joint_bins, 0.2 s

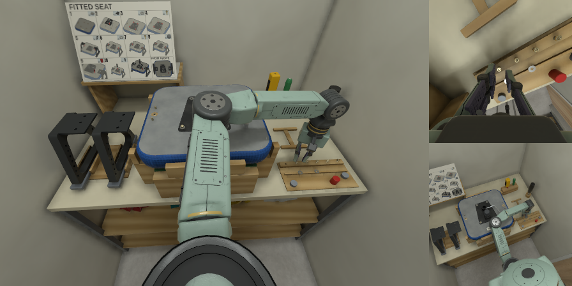R joints -2 97 95 89 83 85 125, 645 -378 783, 0 0 -100, -51 -86 0, 20. Torso joints 598. Base. Head -4 47. Camera 235 -5 1328, 68 -5 -73, -7 -100 0

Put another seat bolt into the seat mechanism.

128 127 129 128 129 127 128 42 128 128 128 128 128 128
